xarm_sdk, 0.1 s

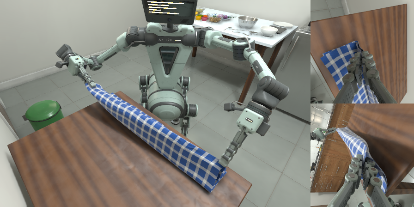R 468 -377 872, 65 66 -37, -10 -41 -90, 2. L 854 131 871, 43 -46 -77, 54 -55 63, 2. Camera 1164 -86 1339, -77 1 -63, -1 100 2
right.set_servo_cartesian([468.4, -376.7, 872.3, -112.5, -11.7, -39.5])
right.set_gripper_position(17)
left.set_servo_cartesian([853.6, 130.8, 871.1, 140.6, 0.5, 43.7])
left.set_gripper_position(14)

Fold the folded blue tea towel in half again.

right.set_servo_cartesian([470.4, -384.3, 884.3, -112.5, -11.8, -39.6])
right.set_gripper_position(39)
left.set_servo_cartesian([870.3, 126.4, 889.1, 135.4, 0.1, 44.2])
left.set_gripper_position(0)
